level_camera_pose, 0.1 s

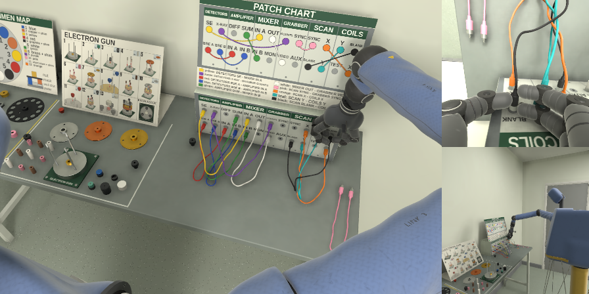R 354 863 783, -4 98 20, -96 -9 25, 7, tips 0 -16 160, 15 12 160, -15 14 161. Base. Camera 1843, 0 75 66, 100 0 0
R588716446496598520404491525007t500500500i500500500m500500500 B500500500

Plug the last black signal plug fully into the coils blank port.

R587716443495598520404490528015t500497500i500505500m500505500
